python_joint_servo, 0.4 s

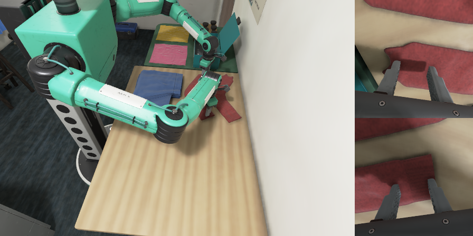R joints 79 14 -97 81 -99 78 -139, 608 4 28, 0 1 -100, 47 -88 -1, 45. L joints 77 50 -94 94 80 -76 18, 607 303 33, 0 0 -100, -46 -89 0, 44. Torso joints 637. Base. Camera 504 -701 804, -4 63 -77, 100 9 3
right.servo_j([1.371, 0.249, -1.699, 1.419, -1.735, 1.359, -2.431])
right.gripper.move(0.045)
left.servo_j([1.342, 0.871, -1.644, 1.635, 1.401, -1.332, 0.313])
left.gripper.move(0.044)
torso.move(0.637)
base.move(0.000, 0.000, 0.000)

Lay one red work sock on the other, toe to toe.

right.servo_j([1.359, 0.238, -1.713, 1.409, -1.755, 1.347, -2.424])
left.servo_j([1.322, 0.865, -1.647, 1.623, 1.387, -1.313, 0.312])
